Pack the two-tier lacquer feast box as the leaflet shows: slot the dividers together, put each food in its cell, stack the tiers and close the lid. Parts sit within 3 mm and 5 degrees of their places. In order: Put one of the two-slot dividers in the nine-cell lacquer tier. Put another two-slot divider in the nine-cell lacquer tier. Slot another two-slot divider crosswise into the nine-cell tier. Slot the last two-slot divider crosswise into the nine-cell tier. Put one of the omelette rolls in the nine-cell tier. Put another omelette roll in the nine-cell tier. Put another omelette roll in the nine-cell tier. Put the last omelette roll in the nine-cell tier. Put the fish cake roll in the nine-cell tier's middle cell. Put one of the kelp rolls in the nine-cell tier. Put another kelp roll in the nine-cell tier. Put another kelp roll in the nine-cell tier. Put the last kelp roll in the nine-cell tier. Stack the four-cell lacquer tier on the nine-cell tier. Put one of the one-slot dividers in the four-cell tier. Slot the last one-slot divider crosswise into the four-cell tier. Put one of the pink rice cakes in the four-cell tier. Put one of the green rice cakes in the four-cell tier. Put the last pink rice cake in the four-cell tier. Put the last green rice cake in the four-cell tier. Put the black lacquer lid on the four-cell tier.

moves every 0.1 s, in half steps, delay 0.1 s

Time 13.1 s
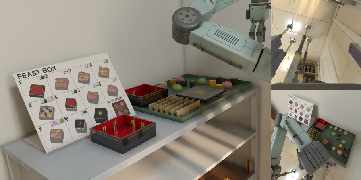C516 R613546541500600500553500585120e538518504

hold
B504497495
B514491483
B527482467
B539473453
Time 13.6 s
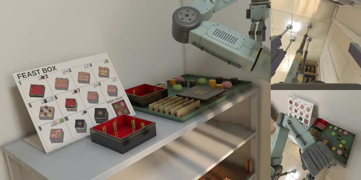C516 R615545546500600501555500583120e539517508

B545468446
B546467444
B543469447
B534476457
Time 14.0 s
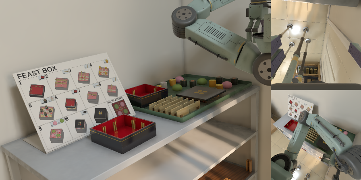C516 R625546572500600500567500574120e543518545

B523484471
hold
hold
hold
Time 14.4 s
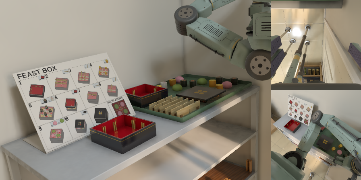C516 R631546584500600500572500569120e549517567

hold
hold
hold
hold
R480506496500508500460
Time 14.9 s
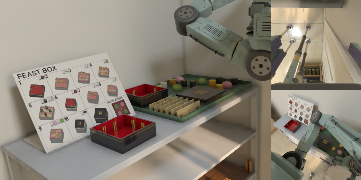C516 R631546583500600500572500569120e549518565

R457512491500518500460e463516471
R435516487500526500460e443516446
R420518482500532500460e433512423
R410522481500536500460e430508401
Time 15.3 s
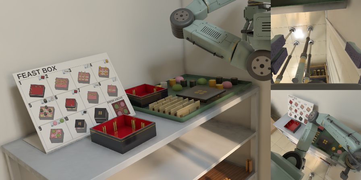C516 R623548582500600500580500561107e542520560

R408524481500536500460e437504391
R406524480500538502460e445510390
R408524479500538502460e451520398
R406524480500540500460e461520393
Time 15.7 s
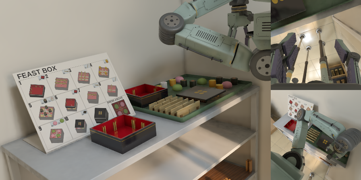C516 R604553577500600501593499538070e528523538

R406524480498540500460e470510384
R406524480498538502465e482504385
R406524482500538502500e490502384
R408522481500538502500e499498390
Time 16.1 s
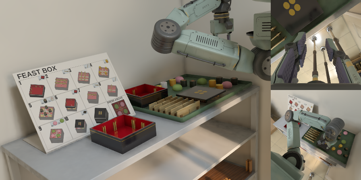C516 R584558573501600500599499510034e522526515

R406524480500540502500e509494393
R406524480500540502500e510504407
R406524482500538502500e510510421
R408524481500538500500e512508429
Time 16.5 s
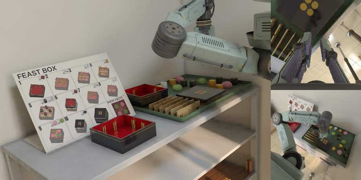C516 R565563569500600500598500482017e523527493

R406524480500538502500e515506435
R408524479500538502500e517502442
R406528482500540502500e514508453
R408532483500540502500e513506461
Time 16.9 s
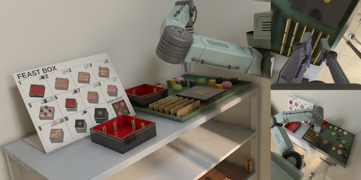C516 R545568565501600500590499456017e525529479

R412534483500538502500e507516467
R426540484500534502500e500530478
R445544488500530502500e495540486
R469540494500518502500
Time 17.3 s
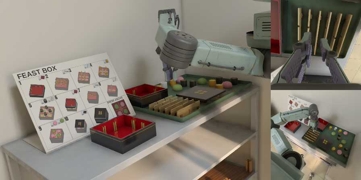C516 R528575561501600500575499434017e527533472

R490530501
R500516502
hold
hold
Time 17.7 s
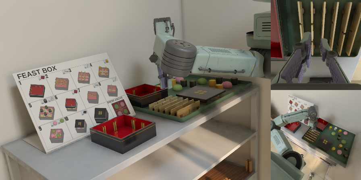C516 R524582560500600500570500428017e526538471

hold
R498516502
R494534504
R492550505500502500500
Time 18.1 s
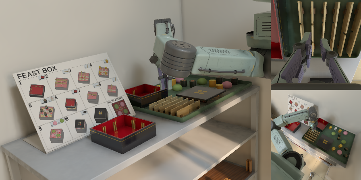C516 R523584560500600500570500429017e526538471

R490556505e496526496
R492556505e496524500
R494550502e498522496
R498540502
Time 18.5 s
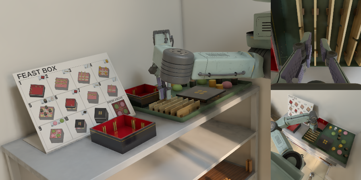C516 R522595561500600500569500428017e525544472

R498530500
R500514500
hold
R500500500
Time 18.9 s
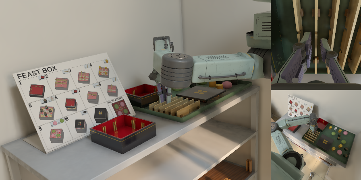C516 R521600561500600500569500428017e524547471

R500500500502500500483
hold
hold
hold
hold
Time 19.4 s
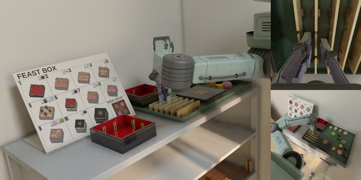C516 R521600561500600501569501428017e525547471

hold
hold
hold
hold
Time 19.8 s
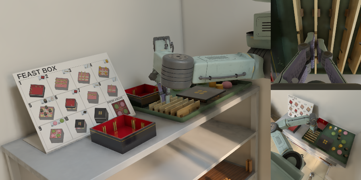C516 R521600561500600501569501428004e525547471

hold
hold
hold
hold
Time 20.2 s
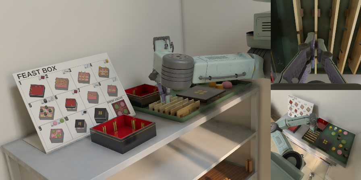C516 R521600561500600501569501428003e525547471

hold
R500486500
R500472500
R500458500
R498452496e504470502
R480448476498500500500
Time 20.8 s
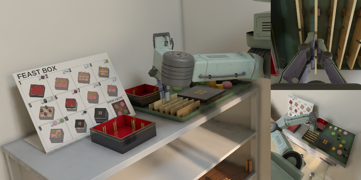C516 R521595561500600501569501428003e525545471

R460452449
R446462430498498500500e528486452
R439472421496498502500e540462445
R437480419e542462446
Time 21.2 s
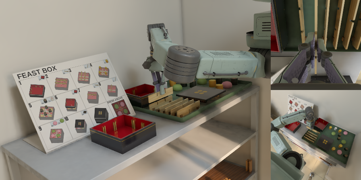C516 R514586552500600500570500428003e529541465

R435484417496500502500e536484451
R435486419e531498457
R435488417496498504500e529500461
R437488417e533482465
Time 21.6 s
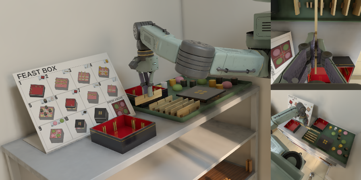C516 R501582535499600498570500428003e536536455

R435488415e534470471
R435490417496500502500e528476478
R435492417496498504500e519494482
R437496419e513504485
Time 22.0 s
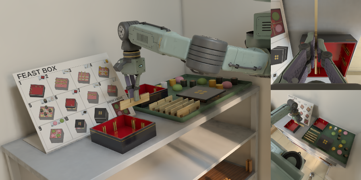C516 R488579518497600496570500429003e543532448

R441500423e511504487
R451512436496500502500e505510492
R462522453e501514494
R480530476
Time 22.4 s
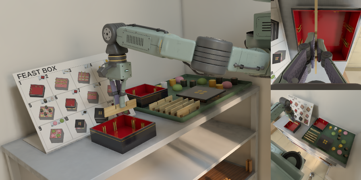C516 R476580502496600495571500430003e545534446

R493526493
R500516500500500502500
hold
hold
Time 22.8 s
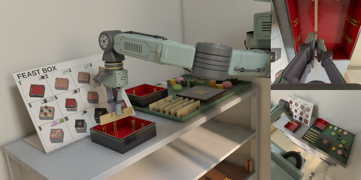C516 R473585499495600494571499430003e545537445

hold
R498508502
R496514500
R496518500
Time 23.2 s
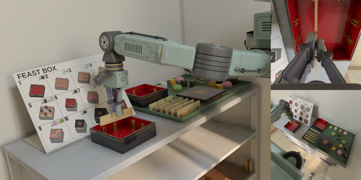C516 R473586499495600494571500430003e545537445

R498516500
R502512504
R504506504
R502508502506500496500
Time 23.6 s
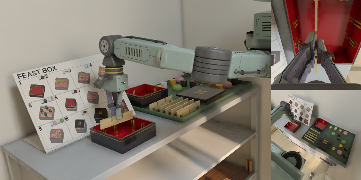C516 R473589499495600494571500430003e544539445

R500514498511500489500
R498522498509500489500
R498528498504500496500e500512498
R500532500
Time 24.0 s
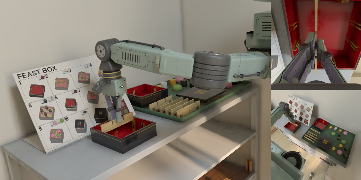C516 R473592499500600500571500430003e544542445

R500534498
R500534500
R500528500
R500516500
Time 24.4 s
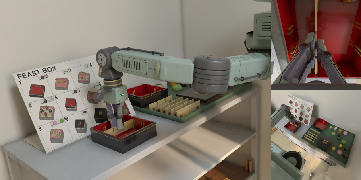C516 R473599499500600500571500430003e544545444

hold
R500502500
hold
R500502500500500500510
R500502500500500500508
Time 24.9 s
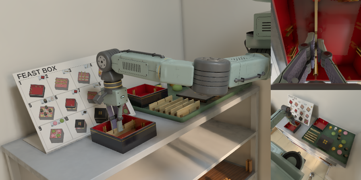C516 R473600499500600500571500430003e544546444

hold
hold
R500498500
R500486500
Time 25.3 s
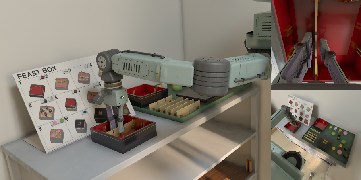C516 R473600499500600500571500430014e544547444

R500474500
R500462500e500474504
R502454504500500500503
R518452529
